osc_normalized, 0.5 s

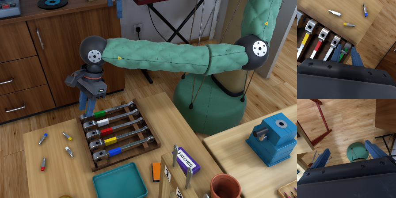R 703 113 226, 0 0 -100, 0 -100 0, 110. L 931 461 67, 32 11 -94, 34 -94 0, 30. Camera 976 1071 672, -29 -66 -69, -92 40 1

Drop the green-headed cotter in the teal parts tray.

[0.000, 0.000, 0.000, 0.000, 0.000, 0.000, -1.00, -0.001, -0.001, -0.041, 0.011, -0.004, -0.001, 0.99]
